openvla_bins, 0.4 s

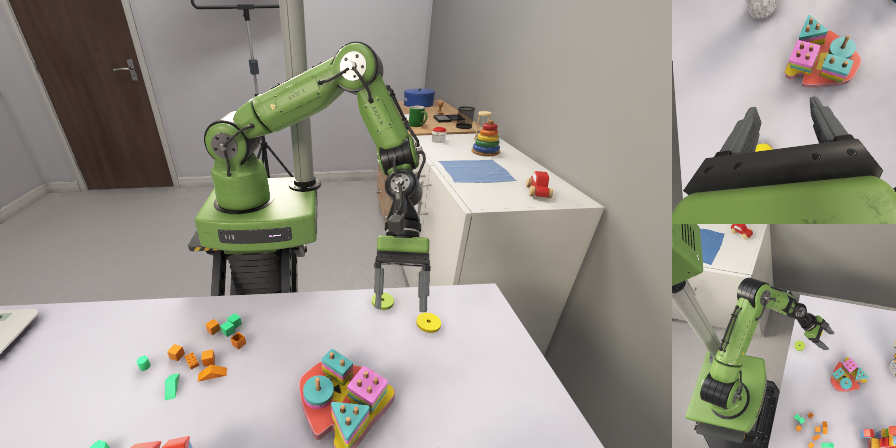R 119 147 644, -7 97 -22, -99 -4 13, 70. Camera 559, -3 -86 -51

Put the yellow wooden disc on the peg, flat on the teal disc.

172 124 166 127 81 102 189
